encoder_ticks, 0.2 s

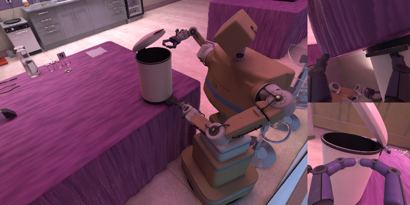R joints -52 40 110 108 -70 55 145, 208 -534 1103, 90 44 -3, 44 -88 17, 6, tips 0 -14 129, 0 9 130. L joints 58 -10 -97 77 -18 -2 -53, 222 -267 776, -18 -90 -40, 92 -29 25, 126, tips 0 77 145, 0 -74 147. Torso joints 395. Camera 695 650 1654, -22 -73 -64, -93 35 -9
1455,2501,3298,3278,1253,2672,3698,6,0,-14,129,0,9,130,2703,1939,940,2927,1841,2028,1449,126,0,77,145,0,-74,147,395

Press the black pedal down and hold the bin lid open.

1456,2502,3298,3277,1253,2674,3698,0,0,-12,128,0,6,128,2703,1933,943,2907,1821,2043,1472,118,0,70,148,0,-74,147,395
